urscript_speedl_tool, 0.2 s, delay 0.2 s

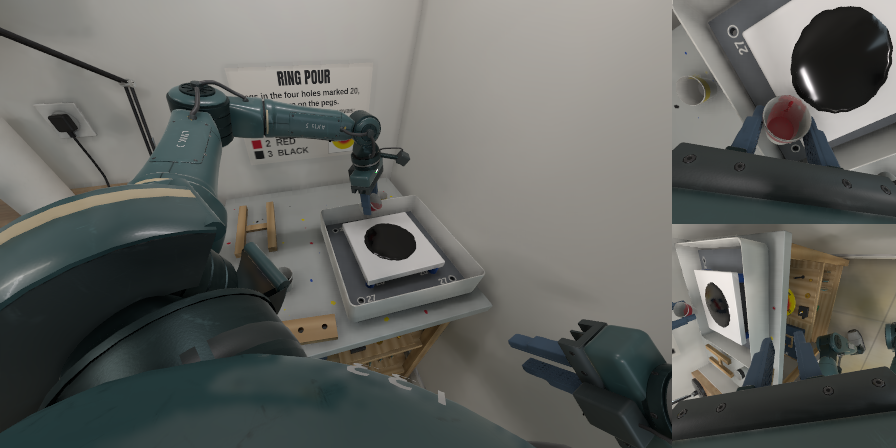R 262 336 106, -18 80 57, 46 58 -67, 26. L 96 375 495, 18 98 0, -42 8 -90, 45. Base. Head 47 42. Camera 492, 0 67 74, 100 0 0

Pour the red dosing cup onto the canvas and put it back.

speedl(in_tool([0.000, 0.000, 0.000, 0.00, 0.00, 0.00]), a=5) # right
rq_move(196) # right
speedl(in_tool([-0.083, -0.109, -0.020, 0.10, 0.54, -0.42]), a=5) # left
rq_move(156) # left
set_base([0.000, 0.000, 0.00])
set_head([0.00, 0.00])
